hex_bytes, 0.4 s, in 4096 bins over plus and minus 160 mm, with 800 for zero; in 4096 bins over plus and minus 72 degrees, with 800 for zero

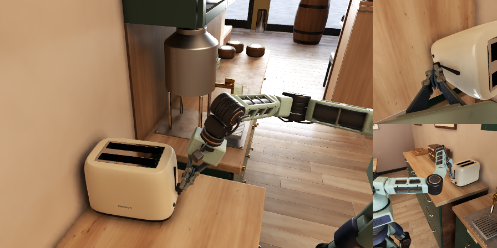R 1 606 666, -38 93 5, -91 -38 18, 0. Camera 711, 0 51 86, 100 -1 0

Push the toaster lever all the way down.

8067FD807800800800FFF
